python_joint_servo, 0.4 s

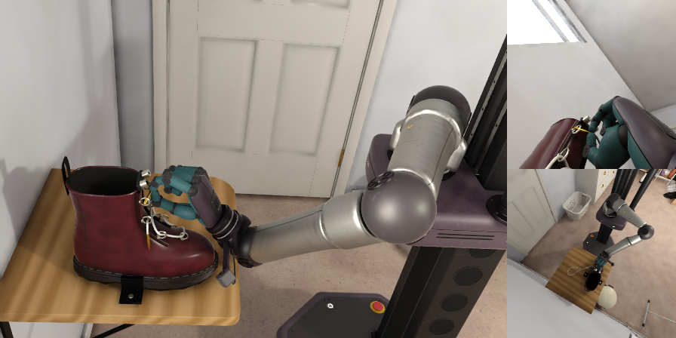R joints -60 87 -42 103 69 -98 17, 597 136 202, 98 -16 12, -10 16 98, 0, tips 17 37 106, 19 52 108, 6 44 67, -10 42 60, -22 40 54. Torso joints 650. Base. Camera 507 815 748, -10 -80 -59, -99 5 11
arm.servo_j([-1.050, 1.515, -0.738, 1.794, 1.211, -1.717, 0.294])
arm.gripper.move(0.000)
arm.move_thumb(0.017, 0.037, 0.106)
arm.move_index(0.019, 0.052, 0.108)
arm.move_middle(0.006, 0.044, 0.067)
arm.move_ring(-0.010, 0.042, 0.060)
arm.move_little(-0.022, 0.040, 0.054)
torso.move(0.650)
base.move(0.000, 0.000, 0.000)

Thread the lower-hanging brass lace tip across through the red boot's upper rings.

arm.servo_j([-1.038, 1.547, -0.781, 1.800, 1.099, -1.735, 0.431])
arm.move_thumb(0.017, 0.039, 0.105)
arm.move_index(0.020, 0.049, 0.106)
